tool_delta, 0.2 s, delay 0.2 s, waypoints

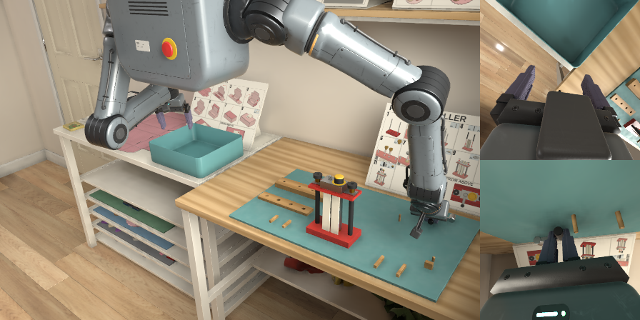R 522 755 1109, 37 72 59, -85 2 52, 15. L -273 557 1511, 6 97 25, 98 -2 -19, 94. Base. Camera 783, -3 43 90, 100 7 0

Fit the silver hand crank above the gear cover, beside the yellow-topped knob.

R472538432489528475485 B500500500
